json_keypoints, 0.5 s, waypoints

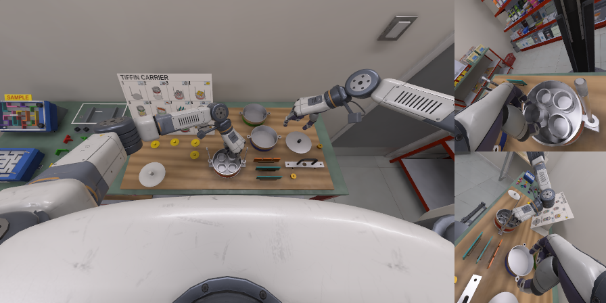R 473 -268 235, 0 0 -100, 20 98 0, 38, tips 15 10 124, 15 84 126, 6 43 74, -10 40 66, -21 39 60. L 420 -24 80, -1 0 -100, 70 71 -1, 22, tips 15 -20 124, 15 -71 125, 6 -45 63, -10 -42 56, -22 -42 51. Base. Head 0 63. Camera 113 0 718, 45 0 -89, 0 -100 0
{"right": {"points": [473.1, -268.3, 354.9, 467.2, -296.3, 234.8, 479.1, -239.2, 235.1], "thumb": [15.3, 10.2, 124.3], "index": [15.3, 83.6, 125.6], "middle": [6.2, 43.4, 74.3], "ring": [-9.6, 40.4, 65.9], "little": [-21.3, 38.9, 59.7]}, "left": {"points": [421.4, -24.1, 200.2, 435.1, -9.0, 80.1, 405.4, -39.2, 80.4], "thumb": [15.3, -20.5, 124.0], "index": [14.9, -70.6, 125.3], "middle": [6.5, -45.1, 63.1], "ring": [-10.1, -42.3, 55.9], "little": [-21.8, -41.8, 50.7]}, "base": [0.0, 0.0, 0.000], "head": [0.001, 1.101]}

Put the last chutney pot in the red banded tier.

{"right": {"points": [473.1, -268.5, 354.6, 467.2, -296.4, 234.4, 479.1, -239.5, 234.7], "thumb": [15.3, 10.3, 124.3], "index": [15.4, 83.8, 125.5], "middle": [6.2, 43.4, 74.4], "ring": [-9.6, 40.5, 65.8], "little": [-21.0, 39.0, 59.5]}, "left": {"points": [421.3, -23.8, 183.0, 429.8, -14.3, 62.9, 411.0, -33.7, 63.1], "thumb": [16.6, -40.8, 119.2], "index": [17.6, -50.2, 119.3], "middle": [6.5, -44.6, 63.1], "ring": [-10.5, -41.8, 56.6], "little": [-21.4, -41.8, 50.6]}, "base": [0.0, -0.1, 0.000]}
